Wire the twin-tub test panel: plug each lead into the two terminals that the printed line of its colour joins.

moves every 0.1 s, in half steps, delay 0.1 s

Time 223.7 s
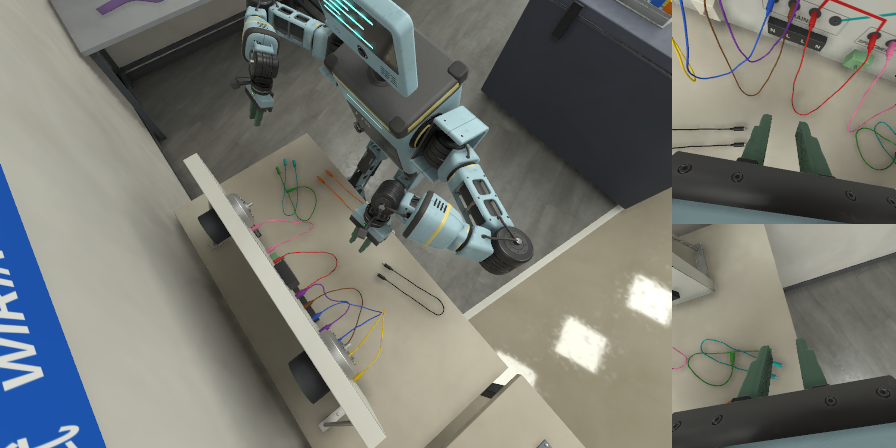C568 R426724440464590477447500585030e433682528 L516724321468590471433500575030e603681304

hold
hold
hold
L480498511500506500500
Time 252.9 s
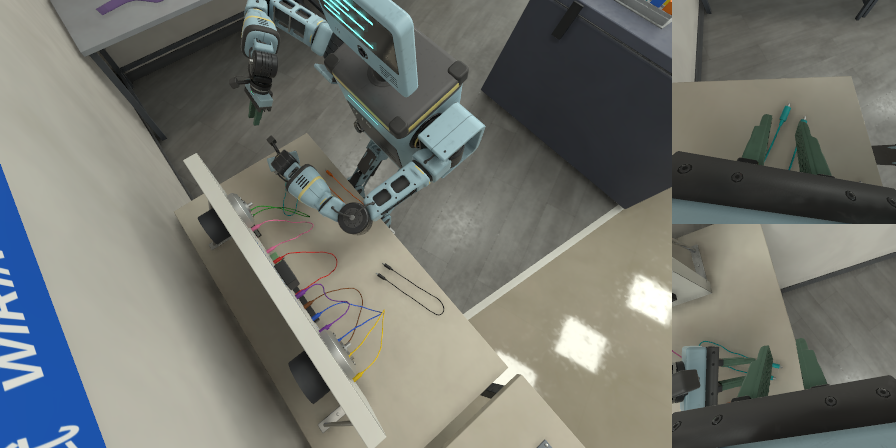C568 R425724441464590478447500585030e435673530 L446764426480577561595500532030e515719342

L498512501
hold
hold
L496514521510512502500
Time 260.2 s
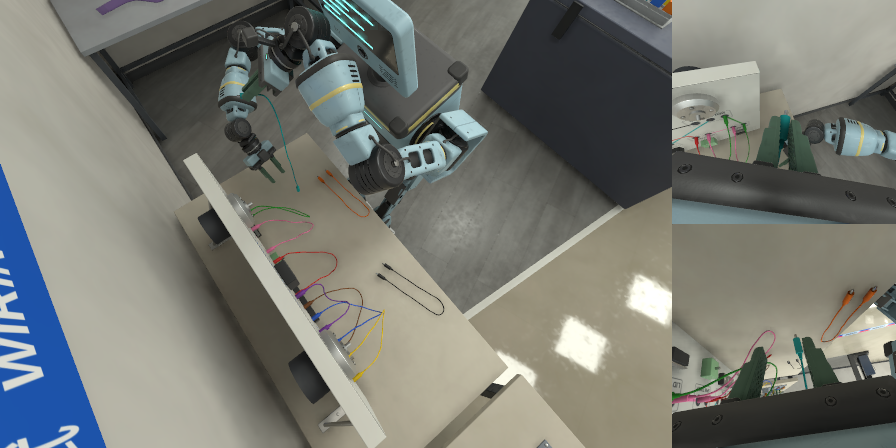C568 R445755400552574459562500579044e421687494 L446642389426567491488500599011e523647341

hold
R524520491
R547538482
R564540474
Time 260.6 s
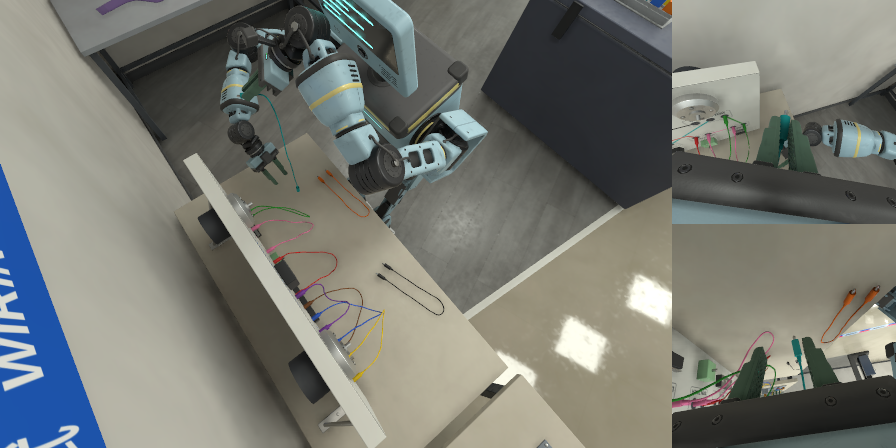C568 R448758399553574459562500579044e421688493 L446642389426567491488500599011e523647341

R570532469e499504452
R557520472e500498456
R538508480e500496469
R518504490
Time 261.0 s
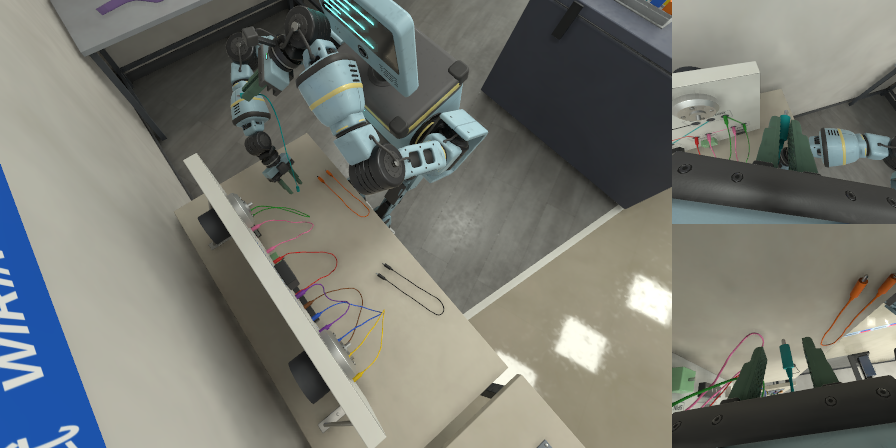C568 R461764392553574459562500579044e421689484 L446642389426567491488500599011e523646341

R505500496
hold
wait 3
R500496500
R500494500500500500460
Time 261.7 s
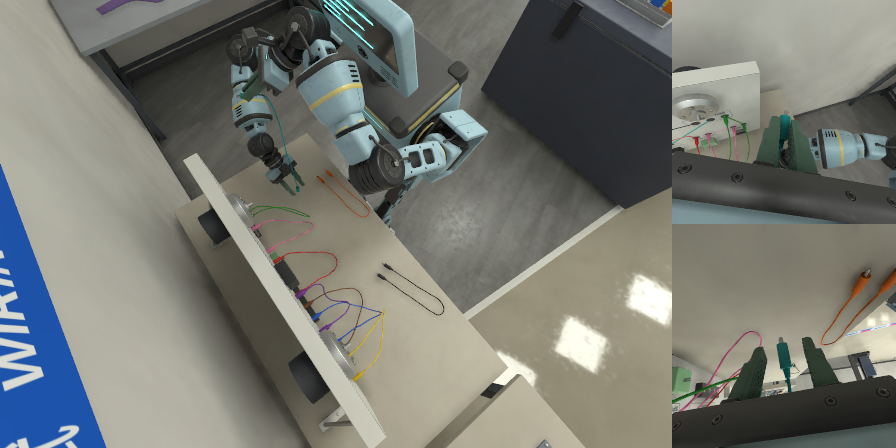C568 R463764391553574459562500579044e421689482 L446642389426567491488500599011e523647341

R502494499500500500460
R502498499500500500460
hold
hold
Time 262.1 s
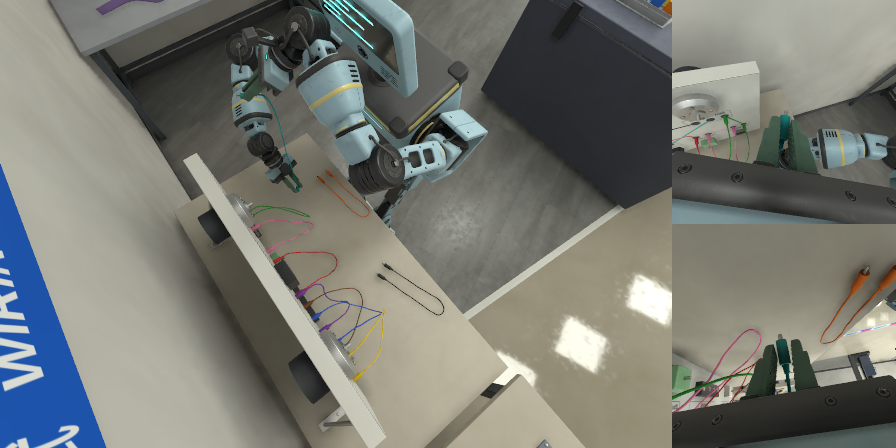C568 R463763391553574459562500579012e421688482 L446642389426567491488500599011e523647341

hold
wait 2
B499502500
B497506500
R500500500 B495513500
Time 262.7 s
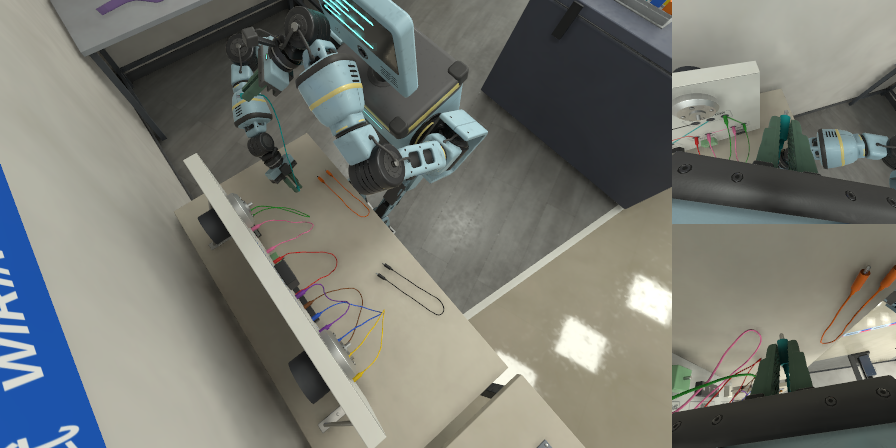C568 R463763391553574459562500579012e421688482 L446642389426567491488500599011e523647340

B493520500
B490525500
B488529500
B487532499
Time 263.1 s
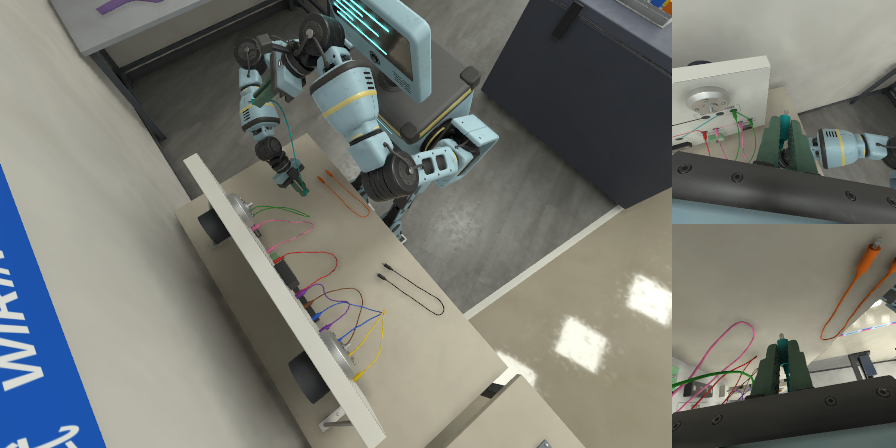C568 R472763386553574459562500579012e428689477 L455642383426567491488500599011e531647336

B487533499
B487533500
B487532500
B488529500
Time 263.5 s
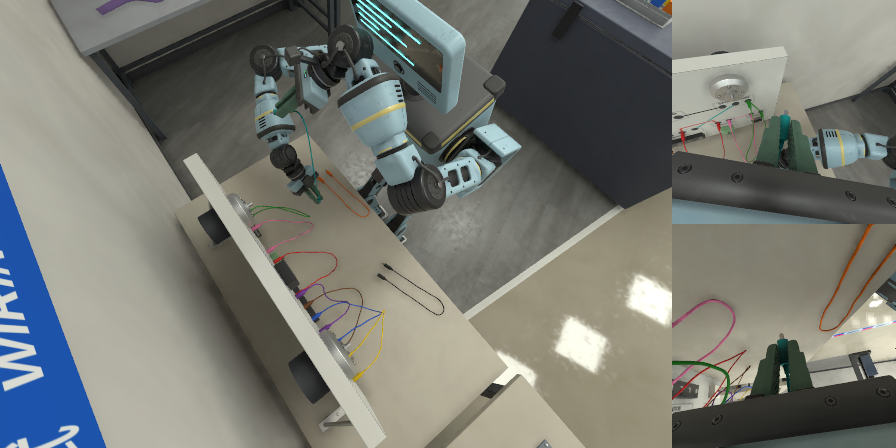C568 R485763378552574459562500579012e442689469 L469642375426567491488500599011e544647328

B490525500
B492520500
B494514499
B497507500
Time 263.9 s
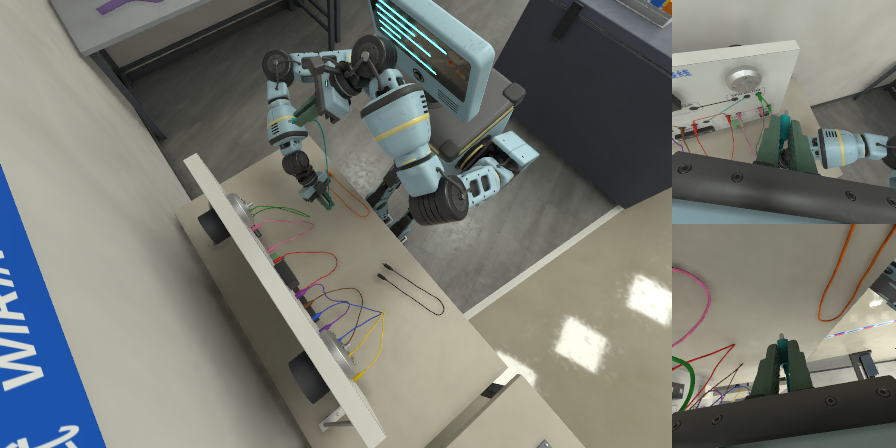C568 R495763372552575459562500579012e452688463 L478642369426567491488500599011e554647322

hold
hold
hold
hold
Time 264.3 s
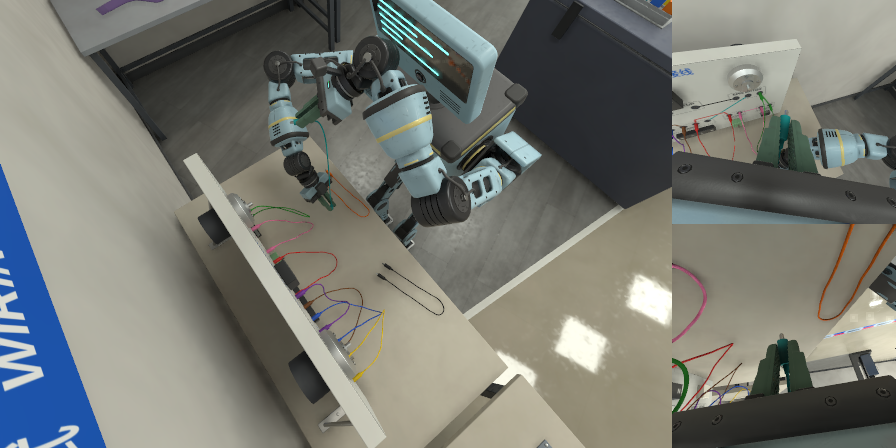C568 R495763372553574459562500579012e454689462 L479642369426567491488500599011e556647321

hold
hold
hold
R492474506 L509524485
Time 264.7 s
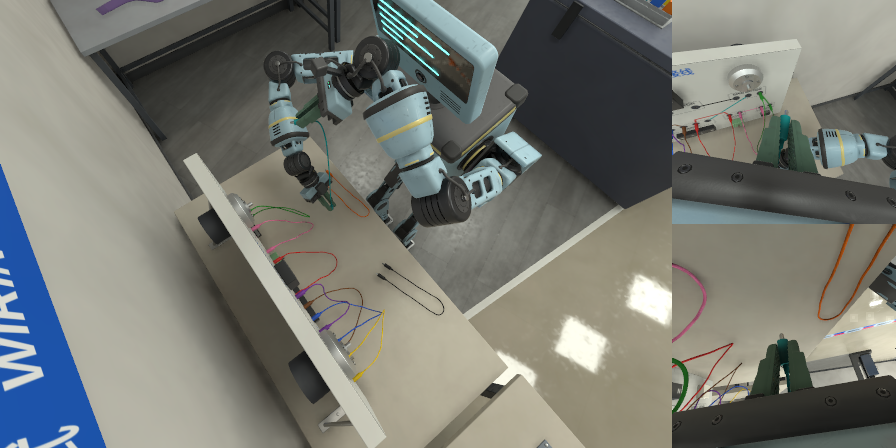C568 R496763372552574459562500579012e454689462 L479642369426567491488500599011e556647321

R486446514501498502500 L519548469
R486430527509488514500 L524564457500496500500
R489428540517476524500 L524570454500490500500
R484430544520470530500e514414491 L520574452500488500500
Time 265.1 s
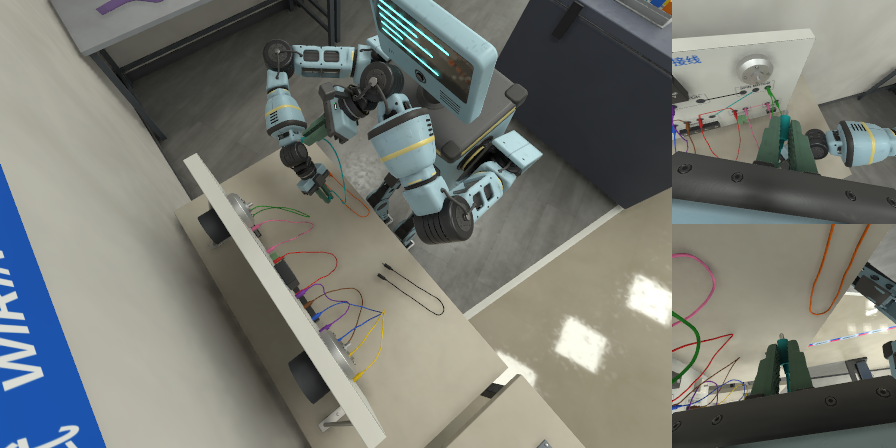C568 R493751376550579465557501582012e454682466 L483653362426566489486500599011e558653313

R480436539519468533500e515422487 L516574453502486499500
R475440533518466537500e519428482 L513576456500486497500
R470446527516466539500 L510578456500486497500
R463448518515466540500 L510576456500486500500e525538467
